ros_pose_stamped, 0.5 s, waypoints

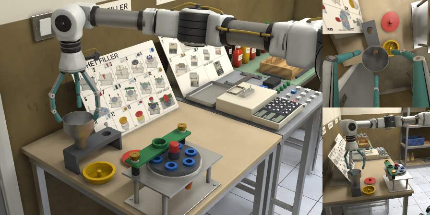R 719 -363 193, 0 0 -100, -28 96 0, 108, tips 0 -60 200, 52 30 200, -53 30 200. Base. Camera 262 724 776, 16 -88 -44, -98 -17 -1
pose: {position: {x: 0.7187, y: -0.3634, z: 0.1928}, orientation: {x: -0.141, y: 0.990, z: 0.001, w: 0.000}}
gripper: {position: 0.1080}
thumb: {thumb_x: 0.0000, thumb_y: -0.0602, thumb_z: 0.1999}
index: {index_x: 0.0522, index_y: 0.0301, index_z: 0.1996}
middle: {middle_x: -0.0526, middle_y: 0.0303, middle_z: 0.1997}
base: {forward: 0.0000, left: 0.0000, turn_left: 0.000}

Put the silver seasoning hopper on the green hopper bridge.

pose: {position: {x: 0.7205, y: -0.3648, z: 0.1625}, orientation: {x: -0.141, y: 0.990, z: 0.001, w: 0.000}}
gripper: {position: 0.1009}
thumb: {thumb_x: 0.0000, thumb_y: -0.0562, thumb_z: 0.1998}
index: {index_x: 0.0482, index_y: 0.0281, index_z: 0.1996}
middle: {middle_x: -0.0486, middle_y: 0.0283, middle_z: 0.1997}
